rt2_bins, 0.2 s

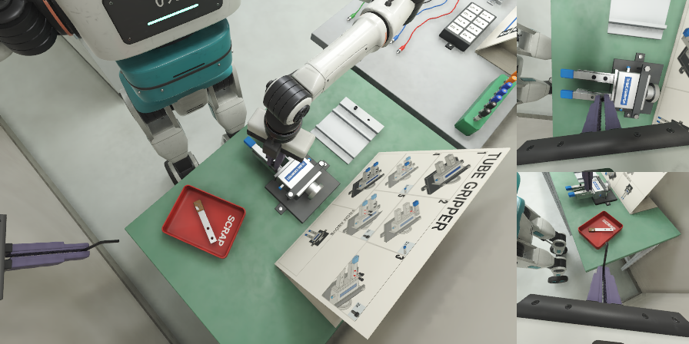R 404 -365 142, 16 55 -82, 96 -28 0, 4. L 410 80 66, 0 0 -100, 87 49 0, 8. Base. Camera 605 -102 703, -28 20 -94, 51 86 3

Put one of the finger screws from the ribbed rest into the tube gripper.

0 128 128 128 128 128 128 255 128 128 128 127 129 127 209 128 128 128
